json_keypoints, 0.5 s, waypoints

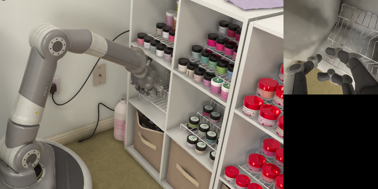R 608 380 400, 39 47 -79, 77 -64 0, 56, tips 0 -40 176, 30 -6 165, 0 39 178, -30 -23 136. Camera 202 -1035 1247, 22 83 -51, 97 -22 6
{"arm": {"points": [561.5, 323.5, 495.6, 578.9, 404.1, 400.5, 637.4, 355.5, 400.4], "thumb": [0.0, -40.4, 175.7], "index": [30.3, -6.1, 165.1], "middle": [0.0, 38.9, 178.2], "ring": [-30.3, -22.8, 136.4]}}

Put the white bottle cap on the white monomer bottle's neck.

{"arm": {"points": [573.6, 333.3, 492.6, 591.5, 414.3, 397.9, 650.2, 365.4, 398.0], "thumb": [0.0, -40.6, 176.0], "index": [30.3, -5.5, 165.7], "middle": [0.0, 39.2, 178.4], "ring": [-30.3, -23.0, 137.2]}}
